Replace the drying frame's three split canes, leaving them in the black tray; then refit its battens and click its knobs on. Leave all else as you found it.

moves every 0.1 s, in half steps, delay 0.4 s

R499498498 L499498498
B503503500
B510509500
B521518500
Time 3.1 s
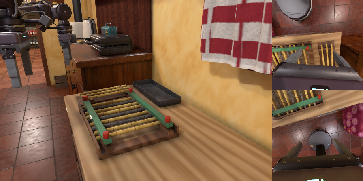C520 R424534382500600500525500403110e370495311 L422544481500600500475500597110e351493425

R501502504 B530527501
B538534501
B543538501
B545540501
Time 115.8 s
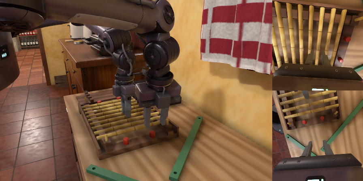C520 R517569379495598519597500525037e463484319 L491582426500600500544500410029e441488476

R563552549506544498500 L451486591492448501500e439488587
R550562537506536498500 L449490590493448503500e432498586
R529556521503522497500 L449494590493448503500
R512544508501510497500 L450496589493448503500
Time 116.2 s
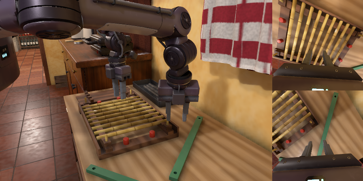C520 R535573392504598521599500484037e470490337 L483571441502600496569496428036e432480495

R502528499 L450496589493448503500
R497516499 L450498589493450503500
L450498589493448503500e410520551
R495500498 L450498589491448505500e412518540
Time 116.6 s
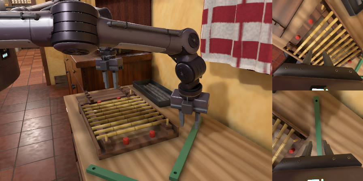C520 R546585401510597522591500458037e472500355 L472569461504600491592493461036e416479515

L452498589491450505500
L456498581493454505500
L466498562495464504500
L475498542497476503500
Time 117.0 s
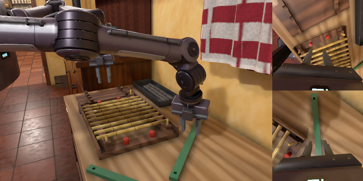C520 R547590401511597522590500457037e472503357 L461569481507599487600494501036e395484529

L486498525498486501500
L493498511498492501500
L497498503
L497498499
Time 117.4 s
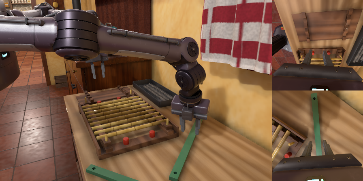C520 R547590401511597522590500457037e472503357 L452569499508598483594498535036e377490535

hold
hold
hold
hold
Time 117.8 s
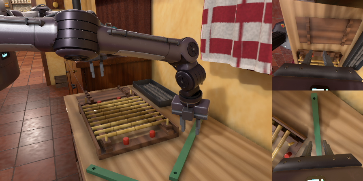C520 R547590401511597522590500457037e472503357 L450568503509598482591500542036e373491535

R494498496 L499498496
R493498494 L500498494
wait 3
R497516497
R497534497
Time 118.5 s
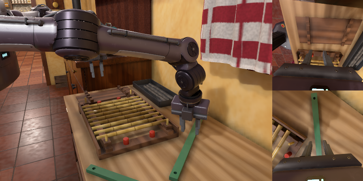C520 R547590401511597522590500457037e472503356 L450568503509598482591500542036e373491535

R497540497 L499498498
R497536497500500500463
R497526497
R495514498
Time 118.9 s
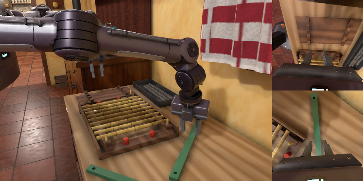C520 R547591401511597522590500457037e472504357 L450568502509598482591500542036e373491535

R495504498
hold
hold
hold
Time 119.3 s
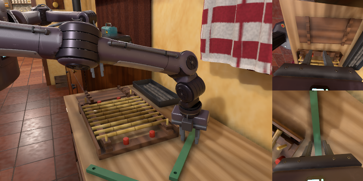C520 R547599401510597522590500457033e471509362 L450568502509598482591500542036e374491535

hold
R495482498
R493458498
R489428504500496500500
R480412514500490500500
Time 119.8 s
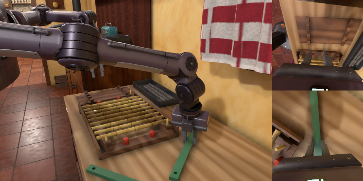C520 R547600401511597522590500457023e470510362 L450568502509598482591500542036e374491535

R464422539498480501500e499446498
R449444562498468501500e500458517
R441462576498462501500e495476532
R439474581498460501500e495486543
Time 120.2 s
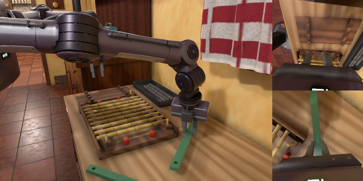C520 R546589402510597522591500459023e472504358 L450568502509598482591500542036e374491535

R435486582498458501500e493490550
R437486582500458500500e489488556
R437492582501458502500
R437494582503458501500
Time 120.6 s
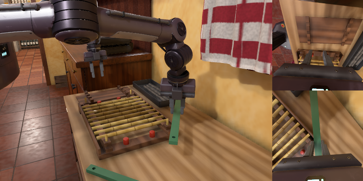C520 R536578417504597523598500482023e472494358 L450569502509598482591500542036e374490535

R440496578503460501500
R444500573503464501500
R457506555502472499500
R472510532502482499500
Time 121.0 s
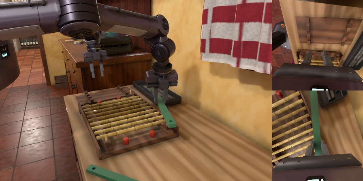C520 R522575436496597522599500515023e470492368 L450568502509598482591500542036e374491535

R484510515503490501500
R493508503
R495504498
hold
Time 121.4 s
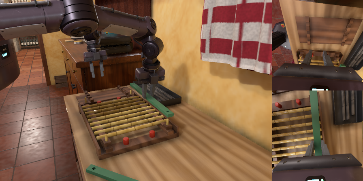C520 R511576450491597522592500539023e466492381 L450568503509598482591500542036e374491535

hold
R499510496
R499520496501500497500
R497522497
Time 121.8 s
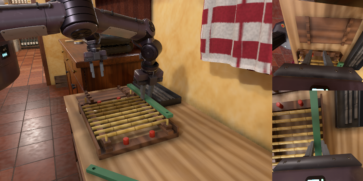C520 R510578452489597522591500542023e465493383 L450568502509598482591500542036e374491535

R499520496
R497520497
R497520497500500500514
R497518497
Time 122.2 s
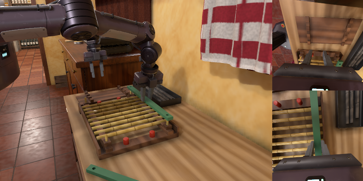C520 R510581452490597522591499542023e465495383 L450568502509598482591500542036e374491535

R497512497
R496506495
hold
hold
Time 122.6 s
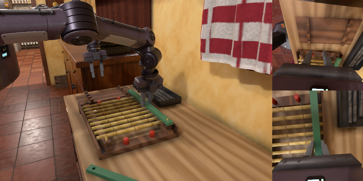C520 R510586452490597522591499542023e465498383 L450568502509598482591500542036e374491535

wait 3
R497476497
R497454493500498500500
R495448465499494498500
R495452436497490497500
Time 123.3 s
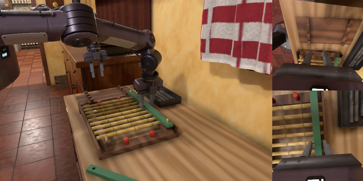C520 R510588452490597522591499542037e465499384 L450568502509598482591500542036e374491535

R495468408496484495500e520458418
R494490393495480493500e515466411
R496500388495480493500e509476411
R496498388493480494500
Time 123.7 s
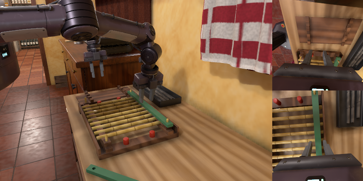C520 R510580449491597522590499544037e467494379 L450568503509598482591500542036e374491535

R494498389493478494500
R494500389493478494500
R496500388494480496500
R496500388494480496500e483482432
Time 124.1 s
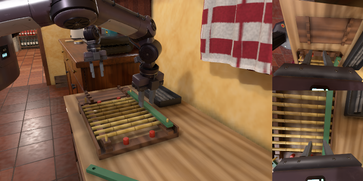C520 R510577427493598517583496556037e470486358 L450568502509598482591500542036e374491535

R496498388494478496500e480482435
R496498388494478496500e476494432
R496500388494480496500e477508434
R496500388492480497500
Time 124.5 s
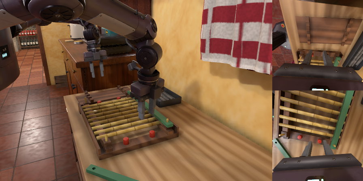C520 R510576403495599512572495569037e469482339 L450568502509598482591500542036e374491535

R497500390492480497500
R496508393494480496500e470514443
R495528403494482496500e475526452
R495550420495484498500e485534467
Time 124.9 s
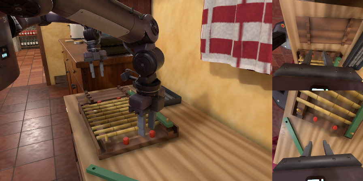C520 R509577378497600507560496580037e463480322 L450568502509598482591500542036e374491535

R499554451495490498500e495536482
R500544478497496499500
R498530494
R497516499
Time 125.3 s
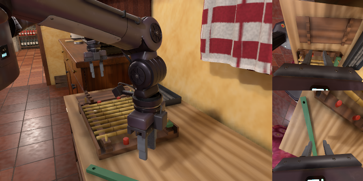C520 R509579355499600502547499588037e456483309 L450568502509598482591500542036e374491535

hold
hold
hold
hold
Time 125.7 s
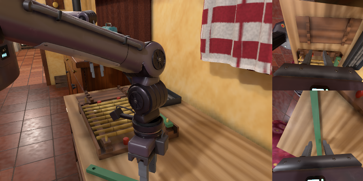C520 R509590348500600500543500590037e456488306 L450568502509598482591500542036e374491535

hold
R501500502
hold
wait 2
R500514500
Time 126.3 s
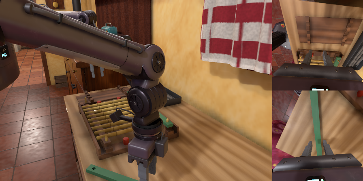C520 R509590348500600500543500590037e456489307 L450568502509598482591500542036e374491535

R503532501e509520507
R503538501e508530505
R500536500502498499463
R500526500
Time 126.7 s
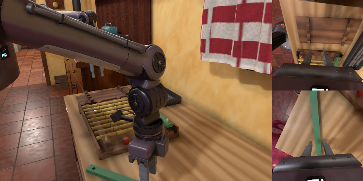C520 R509591348500600500543500590037e456489307 L450568502509598482591500542036e374491535

R497514499
hold
R497500499
hold
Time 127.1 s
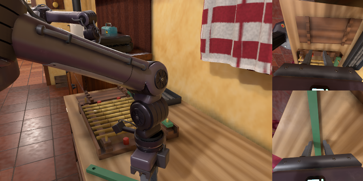C520 R510599349500600501542500591037e457494308 L450568502509598482591500542036e374491535

hold
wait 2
R498480501
R495458504500502500500
R487432518500506500500
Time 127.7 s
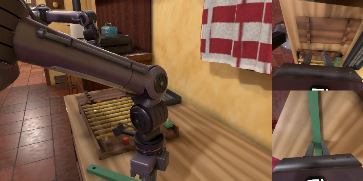C520 R510600349500600501542499591023e458495308 L450568502509598482591500542036e374491535

R478416532500508500500
R468420546498512501500
R459432561498516501500
R453448573500518500500e510466522
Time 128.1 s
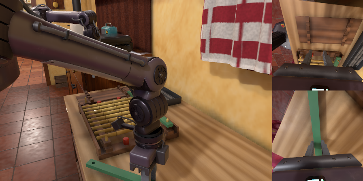C520 R509594349500600501543499590023e457493307 L450568502509598482591500542036e374491535

R449462579501518502500e517464532
R446472583501520502500e521474539
R444480583500522500500e522472547
R444486583500522500500e524474553
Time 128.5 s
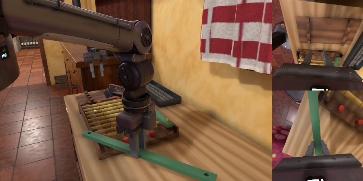C520 R502578361501600500553500585023e456488307 L450568502509598482591500542036e374491535

R442492584500522500500e526484558
R443496586503522501500e526490563
R445498585503522501500e522484571
R445498585500522500500e523486577
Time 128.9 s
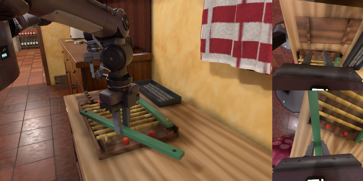C520 R490573380501600500565500576023e459480315 L450568502509598482591500542036e374491535

R444498583500522500500e521496578
R442500584500522500500e519504583
R444502583502520499500e514508582
R447508580502520499500e510514582
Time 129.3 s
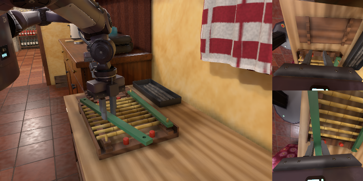C520 R477572399500600500577500563023e464477328 L450568502509598482591500542036e374491535

R452516572501520502500e506520579
R465522550501514502500
R480524527502506499500
R491520510502502499500
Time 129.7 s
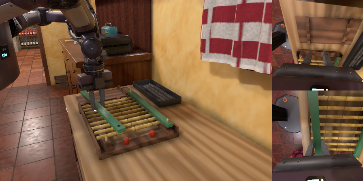C520 R465573418501600500586500550023e468476347 L450568502509598482591500542036e374491535

R496512501
R499504498
hold
hold
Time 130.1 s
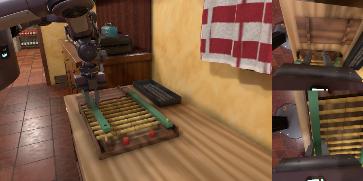C520 R458578428500600500591500542023e469481360 L450568502509598482591500542036e374491535

hold
hold
R499500496
hold
R499498496
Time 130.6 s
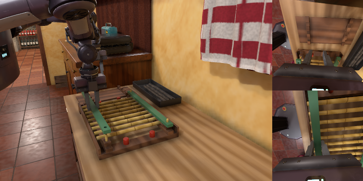C520 R458579428500600500591500542023e469482361 L450568502509598482591500542036e374491535

R499498496
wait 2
R499508498
R499520498
R499522498
R499520496
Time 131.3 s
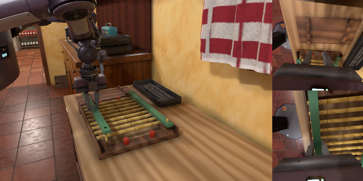C520 R458579428500600500591500542023e469482360 L450568502509598482591500542036e374491535

R497520497
R497520499500502500514
R499516498
R499512498
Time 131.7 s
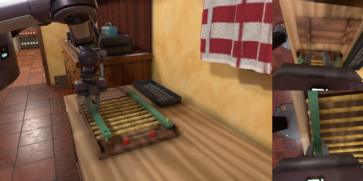C520 R458583428500600500591500542023e470484361 L450568502509598482591500542036e374491535

R499506498
hold
hold
hold
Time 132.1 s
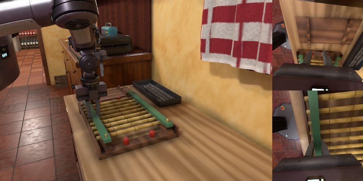C520 R458588428500600500591500542027e470487362 L450568502509598482591500542036e374491535

hold
R499478498 L513498489503500501500
R502456493 L532500477508500503500
R524446472e495460465 L552504463512500504500
R548448447 L568508453513500506500
R566468430 L575518450515500507500e621474452
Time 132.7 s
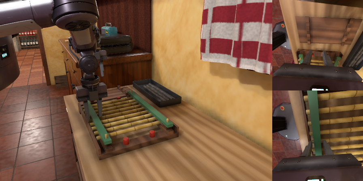C520 R458588428500600500591500542037e470487362 L450568502508598482591500542036e374491535

R573488421 L573528449515500507500e617474441
R575496420 L561542458512500504500e599484439
R571500422 L546552470510500503500e578502447
R568510425 L524546484
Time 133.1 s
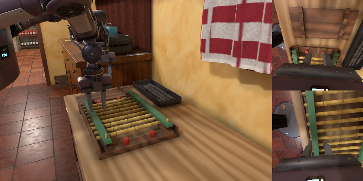C520 R466577420500600500591500542037e469480354 L463570494504599491591500542036e391486531

R564520433 L508536493502500499500
R544530453 L501522497
R524534474 L500512500
R508526488
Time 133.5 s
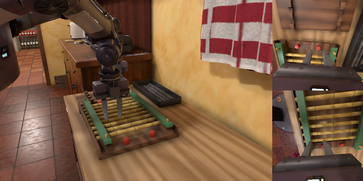C520 R483577403500600500591500542037e468479338 L476580486500600500591500542036e413483519

R501514497
R497506499 L497498499
R497502499
hold
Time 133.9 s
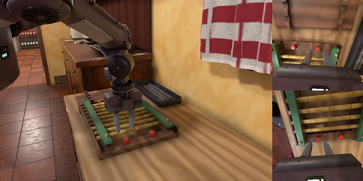C520 R492584394500600500591500542037e467482331 L477585486500600500591500542036e416486517

hold
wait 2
R496498501 L496500501
hold
hold
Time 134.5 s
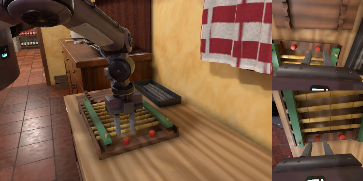C520 R492585394500600500591500542037e467483331 L477585486500600500591500542036e416486517

hold
R498516501500498500500 L500514500
R499532503 L500532500503498501500
R499538503 L500538500
R501536502502500499463 L498536501500500500464
